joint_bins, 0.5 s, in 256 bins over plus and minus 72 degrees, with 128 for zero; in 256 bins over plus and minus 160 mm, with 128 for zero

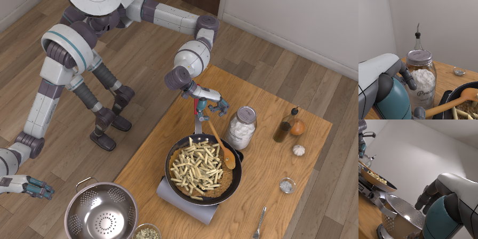R joints 32 46 73 98 100 -92 -41, 441 -751 191, 66 23 -72, 66 29 69, 52, tips 21 22 153, 30 94 155, 6 94 154. L joints 120 15 -74 99 35 -108 124, 828 -101 196, 45 -27 -85, -66 -74 -12, 24, tips 24 -27 134, 25 -89 135, 9 -54 93. Torso joints 354. Camera 1063 -870 1479, -24 45 -86, 85 52 4

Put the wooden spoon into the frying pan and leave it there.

128 128 128 128 128 128 128 111 128 128 128 128 128 128 128 128 128 149 137 120 137 151 128 137 51 128 128 128 128 128 128 128 128 128 126
